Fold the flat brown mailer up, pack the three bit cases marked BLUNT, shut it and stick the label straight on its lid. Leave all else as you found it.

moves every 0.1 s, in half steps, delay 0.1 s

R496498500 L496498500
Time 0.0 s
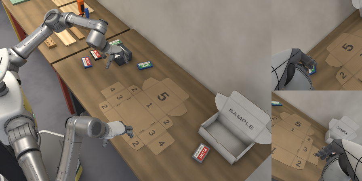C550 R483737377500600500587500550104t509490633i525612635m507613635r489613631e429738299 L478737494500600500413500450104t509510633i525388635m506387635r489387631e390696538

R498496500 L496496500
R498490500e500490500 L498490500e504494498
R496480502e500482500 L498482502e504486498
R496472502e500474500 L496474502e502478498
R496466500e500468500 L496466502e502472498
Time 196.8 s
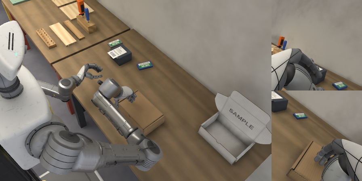C550 R488759444491600499575507565066t512510634i525592636m506592635r489592631e516728352 L451756496582550529509539408022t515468635i525430636m507430635r489430631e328735469

L498500558523514524500
L500500558522514526500
L500500556523516524500
L498500558523516524500
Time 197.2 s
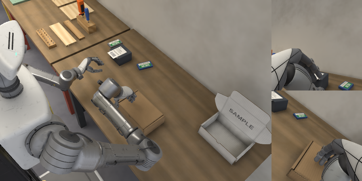C550 R487759444491600499575507565066t512510634i525592636m506592635r489592631e516728352 L451757510575559530491554416022t515468635i525430636m507430635r489430631e327724480

L498500558522514526500e507450543
L498500558522514526500e509452541
L500500558523516524500e512458535
L500500556523516524500e512460531
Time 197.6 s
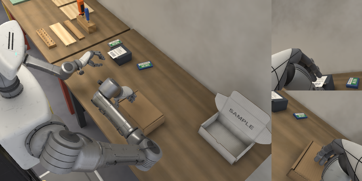C550 R487759444491600499575507565066t512510634i525592636m506592635r489592631e516728352 L451758523567567532471564429022t515468635i525430636m507430635r489430631e328713489

L498502556523514524500e514462529
L498502558523514524500
L500500558522514526500
L501500552521514523500
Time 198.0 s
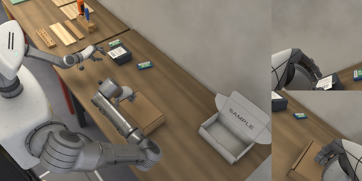C550 R488759444491600499575507565066t512510634i525592636m506592635r489592631e516728352 L451759536559572537453568444022t515468635i525430636m507430635r489430631e331705495

L498498534513510515500
L497498510
hold
hold
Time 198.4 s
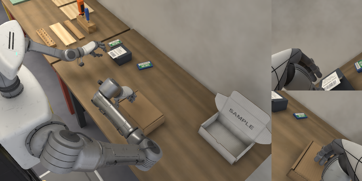C550 R488759444491600499575507565066t512510634i525592636m506592635r489592631e516728352 L451760544554574540441567455022t515468635i525430636m507430635r489430631e333701498

hold
hold
L500496496502500500500
L502496496
hold
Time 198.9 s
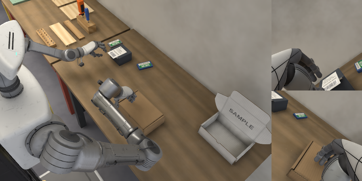C550 R488759444491600499575507565066t512510634i525592636m506592635r489592631e516728352 L451760544554574541441567455022t515468635i525430636m507430635r489430631e333701498

hold
hold
L504516500509498489500
L508538503518498477500
L510550505520498473500
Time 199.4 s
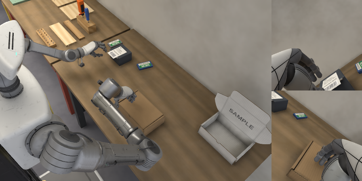C550 R488759444491600499575507565066t512510634i525592636m506592635r489592631e516728352 L452761545556571543444570457022t515468635i525430636m507430635r489430631e333704497

L516546507520500475500
L527540514515500481500
L535530522511500487500
L533516522
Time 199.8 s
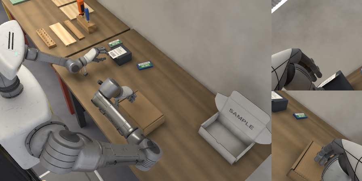C550 R487759444491600499575507565066t512510634i525592636m506592635r489592631e516728352 L456771547567553552458585467022t515468635i525430636m507430635r489430631e343718494

L523504516502498498500
L517496513
L515496511
L510496507
